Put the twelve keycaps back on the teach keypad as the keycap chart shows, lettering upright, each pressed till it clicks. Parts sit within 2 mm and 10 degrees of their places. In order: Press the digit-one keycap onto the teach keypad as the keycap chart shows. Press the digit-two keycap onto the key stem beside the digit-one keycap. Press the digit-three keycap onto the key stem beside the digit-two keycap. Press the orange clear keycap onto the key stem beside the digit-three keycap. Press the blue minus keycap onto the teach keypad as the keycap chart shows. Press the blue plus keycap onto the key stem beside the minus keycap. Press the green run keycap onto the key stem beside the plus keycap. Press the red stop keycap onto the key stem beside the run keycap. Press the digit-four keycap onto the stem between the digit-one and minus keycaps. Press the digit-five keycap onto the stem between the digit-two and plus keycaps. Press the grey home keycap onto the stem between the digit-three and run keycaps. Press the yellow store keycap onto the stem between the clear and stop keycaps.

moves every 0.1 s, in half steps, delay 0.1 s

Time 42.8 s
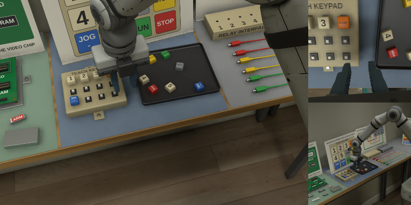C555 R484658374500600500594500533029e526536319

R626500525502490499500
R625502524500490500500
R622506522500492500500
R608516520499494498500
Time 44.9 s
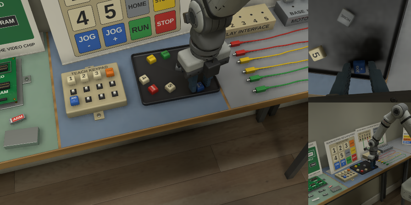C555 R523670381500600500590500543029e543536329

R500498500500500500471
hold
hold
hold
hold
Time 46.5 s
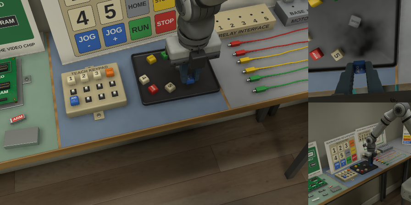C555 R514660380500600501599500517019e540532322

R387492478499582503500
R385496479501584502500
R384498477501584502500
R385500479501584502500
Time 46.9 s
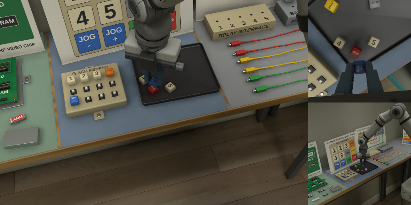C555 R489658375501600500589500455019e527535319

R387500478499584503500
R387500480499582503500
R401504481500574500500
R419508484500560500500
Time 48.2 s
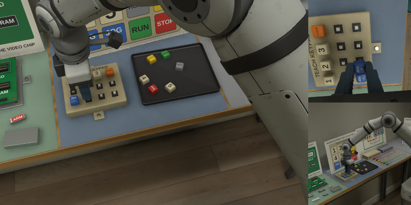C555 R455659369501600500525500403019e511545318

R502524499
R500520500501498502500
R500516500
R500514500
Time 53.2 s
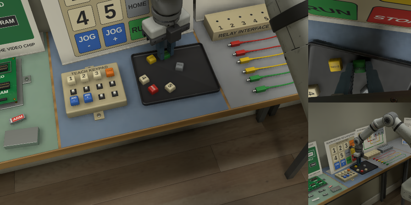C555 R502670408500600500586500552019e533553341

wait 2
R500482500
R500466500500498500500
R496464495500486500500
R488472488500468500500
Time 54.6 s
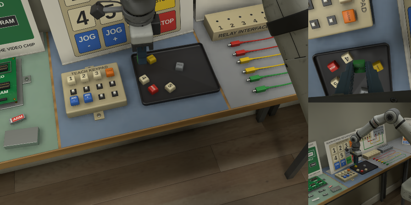C555 R486658393500600500477500597019e527544329

R442498444500384500500
R442498444500384500500
R443500446500384500500
R443502448500386500500
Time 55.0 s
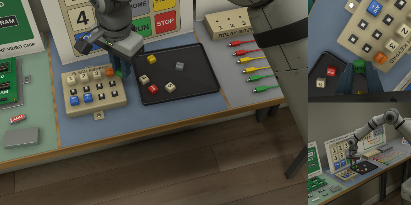C555 R474657382500600500414500550019e521542324

R450504454500398500500
R460506461500416500500
R473508472498442501500
R484506483498464501500
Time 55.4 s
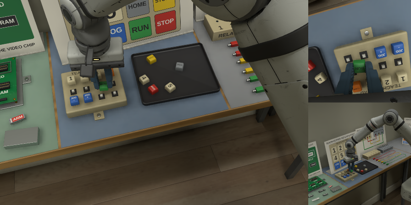C555 R465659373500600500401501486019e516542319

R492502492500482500500
hold
R500500500
hold
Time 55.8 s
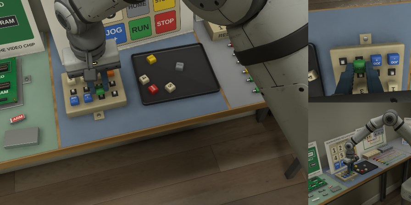C555 R463659371500600500403500475019e515543318

hold
R500510500
R501520502
R501524502
R500520500
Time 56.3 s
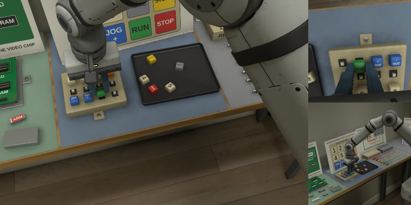C555 R463662372500600500403501475019e514544319

R500516500
R500514500
hold
hold
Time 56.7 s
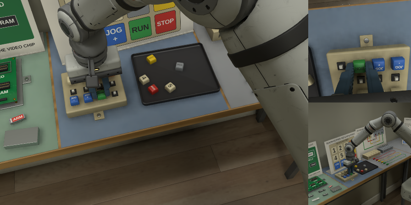C555 R463664371500600500403500475019e513545320

R501504502
R503502501500500500515
R503502501500502500504
hold
R503502501500500500500
hold
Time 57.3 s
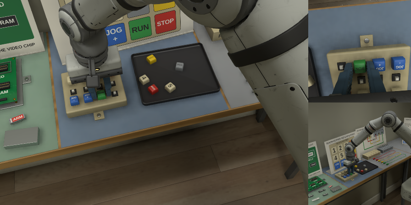C555 R464664371500600500403500476027e514545320

hold
R500498500
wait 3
R500484500
R500472500500502500500
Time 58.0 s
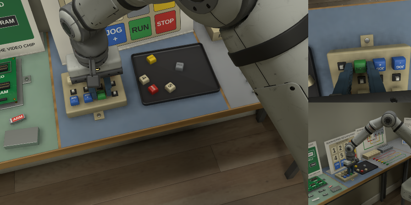C555 R463664372500600500403500475023e514545320

R505474502500514500500
R514488503500532500506
R524496505500558500500
R531492507500580500500
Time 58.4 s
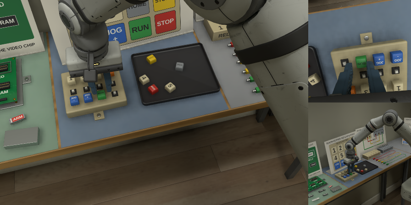C555 R465660372500600500401500485023e515543319

R539492510500598500500
R544494512500608500500
R546498511500612500500
R544498512500612500500
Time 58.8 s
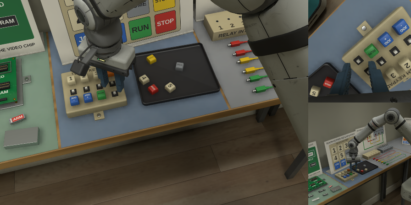C555 R472659374500600500412500547029e520540320

R544500512500614500500
R546502511499614498500
R546504511498614501500
R544506512500612500500
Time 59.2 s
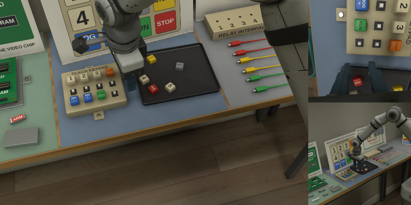C555 R481659376500600500471500596029e524538321

R544508512500614500500
R541514511499610498500
R536516509500598500500
R527518508500580500500
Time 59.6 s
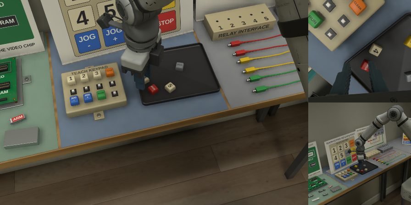C555 R491661379500600500555500584029e528538323

R519512503500558500500
R510508502500536500500
R504504500500516500500
hold
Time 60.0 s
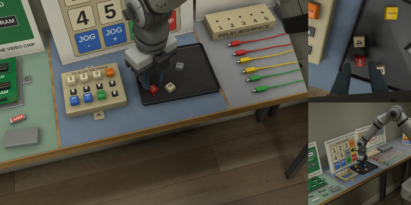C555 R494664379500600500580500560029e529538324

hold
R500498500500500500500
hold
R500504500
R500516500
R500524500500502500500
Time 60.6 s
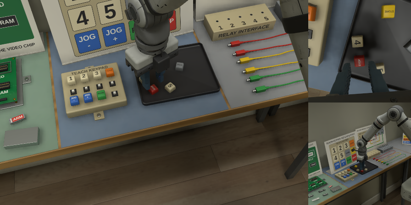C555 R494664379500600500581500558029e529538324

R500524500
R500520500
R500514500
R500508500
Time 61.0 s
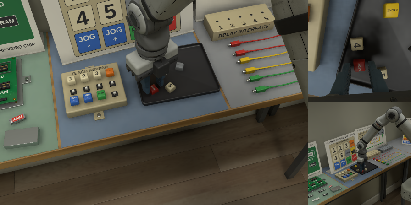C555 R494669379500600500582500557029e528540326

hold
hold
R500500500500500500471
hold
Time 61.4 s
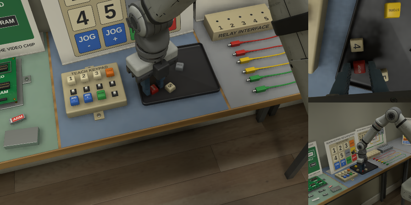C555 R494670380500600500582500557029e528541327

hold
hold
hold
hold
R500484500
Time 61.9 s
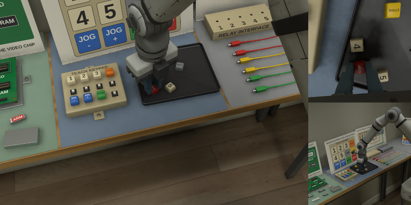C555 R494670380500600500582500557018e528541327

R499468498500502500500
R497466497500514500500
R492476497500530500500
R483480496500556500500
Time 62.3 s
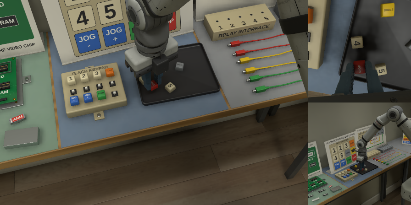C555 R493665379500600500587500549018e529538324

R473476492500578500500
R463474489500594500500
R458478487498604501500
R453482487498610501500
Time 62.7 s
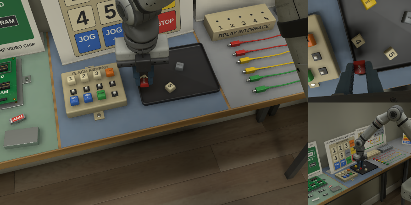C555 R487660377500600500599500490018e527537321

R453486485500610500500
R451492486500610500500
R452498488501608502500
R456502488501596502500
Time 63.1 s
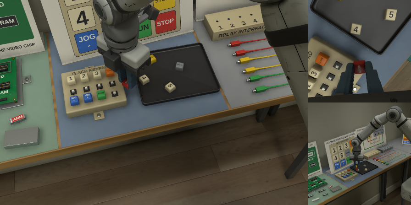C555 R478658375500600500572499430018e523538320

R466504491500580500500
R477504492500556500500
R485504495500536500500
hold
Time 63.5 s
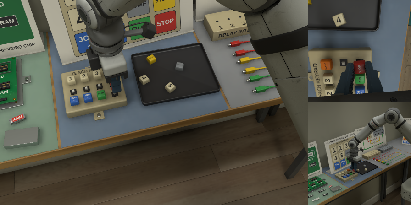C555 R472659373500600500530500404018e520540319

R497500499500506500500
hold
hold
R500510500
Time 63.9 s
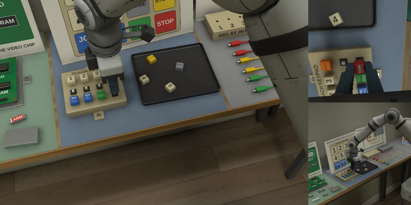C555 R471659373500600500525500403018e519540319

R500520500
R500524500
R500520500
R502516499
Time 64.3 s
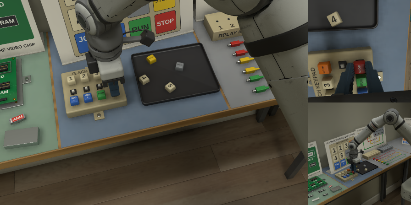C555 R471663373500600500525500403018e518542321

R502514499
R500510500
hold
hold
R500504500
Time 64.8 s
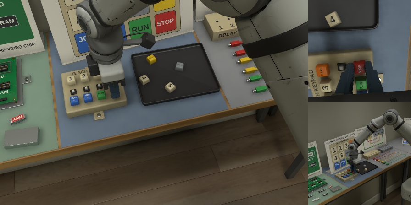C555 R471664373500600500525500403018e517543321

R500502500500500500514
R500500500500500500504
hold
hold
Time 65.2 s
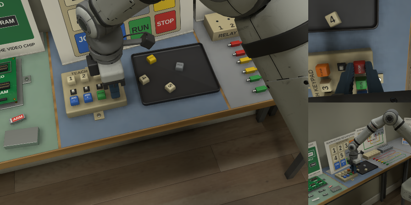C555 R471664373500600500525500403023e517543321

hold
hold
hold
hold
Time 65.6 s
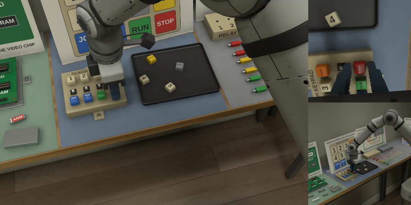C555 R471664373500600500525500403024e518543321

hold
R500486500
R503474501500498500500
R512474508500492500500
R526486520500486500506
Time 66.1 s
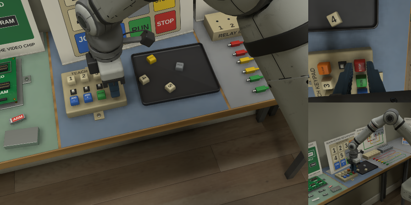C555 R471661373500600500525500403022e518541320

R547494541500476500500
R564498555500468500500
R570508558500464500500
R560518549500468500500
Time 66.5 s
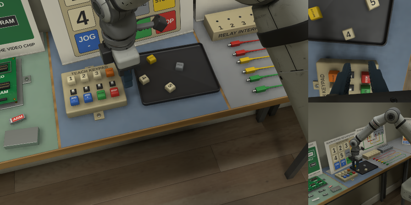C555 R480660380500600500540500408028e523540323

R543522534500476500500
R526518520500486500500
R512512508500492500500
hold
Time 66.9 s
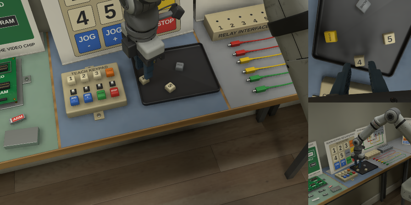C555 R489664388500600500556500417028e527543329

R500500500
hold
hold
R500510500
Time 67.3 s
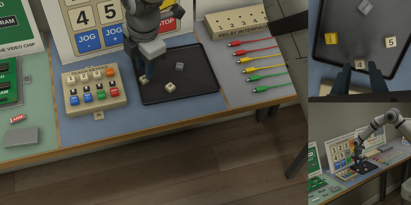C555 R489664388500600500557500418028e527543329

R500520500
R500526500
R500524500
R500518500
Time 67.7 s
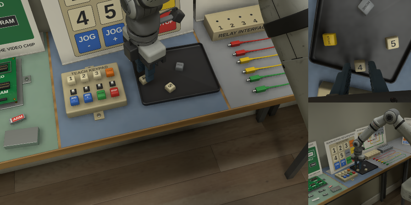C555 R489668388500600500556500417028e526545330

R500512500
hold
hold
R502500499502500499471
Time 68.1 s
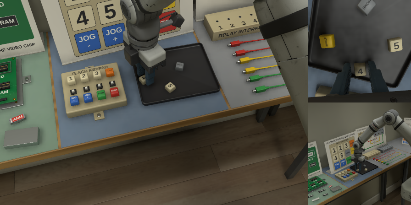C555 R489670388500600500556500417028e525546331

hold
R500500500
hold
hold
